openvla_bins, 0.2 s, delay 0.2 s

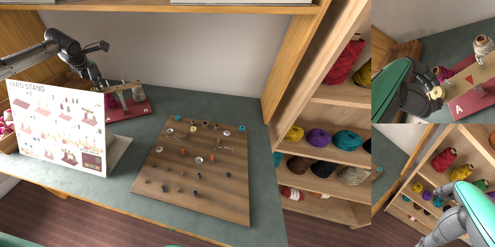R 430 -51 145, 2 72 70, 21 -68 70, 96, tips 15 -12 123, 21 106 124, 4 106 125, -13 107 122, -28 104 102. L -371 -164 633, 1 72 70, 36 65 -67, 20, tips 15 -27 124, 23 -63 126, 6 -62 125, -10 -43 56, -22 -42 51. Base. Head 12 39. Camera 509, -2 -72 -70

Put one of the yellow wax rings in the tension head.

128 128 128 128 128 128 255 128 128 128 128 128 128 128 128 128 128 128 128 128 128 128 128 128 128 128 128 128 14 128 128 128 128 128 128 128 128 128 128 128 128 128 128 128 128 128 128 128 128
